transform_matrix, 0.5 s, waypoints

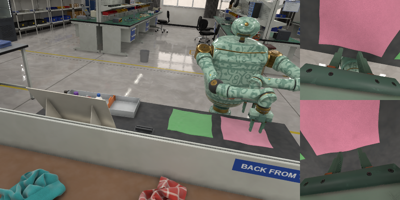R 547 35 887, 1 0 -100, 14 99 0, 42. L 326 65 884, 0 0 -100, -14 -99 0, 40. Base. Camera 1579 -526 1531, -89 -3 -45, -7 99 7
right matrix: -0.990 0.138 0.015 0.547 0.137 0.990 -0.004 0.035 -0.015 -0.002 -1.000 0.887; gripper: 0.042
left matrix: 0.991 -0.137 0.002 0.326 -0.137 -0.991 0.002 0.065 0.001 -0.003 -1.000 0.884; gripper: 0.040
base: 0.000 0.000 0.000

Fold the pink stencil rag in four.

right matrix: -0.987 0.160 0.015 0.547 0.160 0.987 -0.005 0.019 -0.016 -0.002 -1.000 0.817
left matrix: 0.988 -0.155 0.002 0.329 -0.155 -0.988 0.002 0.054 0.002 -0.002 -1.000 0.814
